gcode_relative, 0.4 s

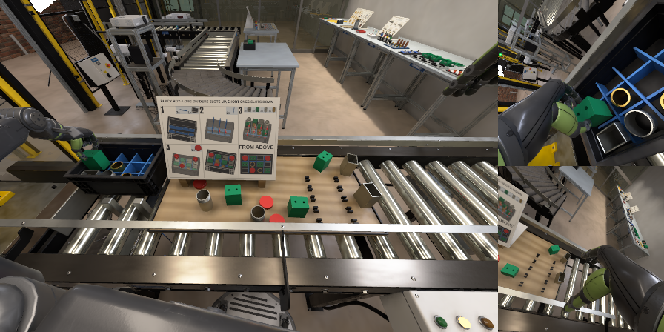R 404 -293 436, 0 0 -100, 100 0 0, 96, tips 15 -12 123, 21 106 124, 4 106 125, -13 107 122, -28 104 102. L 464 707 122, -8 21 -97, -99 -13 5, 24, tips 15 -20 124, 15 -73 125, 6 -45 63, -10 -43 55, -22 -42 51. Base. Head 10 47. Camera 101 16 558, 67 12 -73, 17 -98 0

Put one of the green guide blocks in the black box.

T2 G91 G1 X0.7 Y-0.1 Z-34.9 A-0.1 B-0.2 C1.2 S8.9
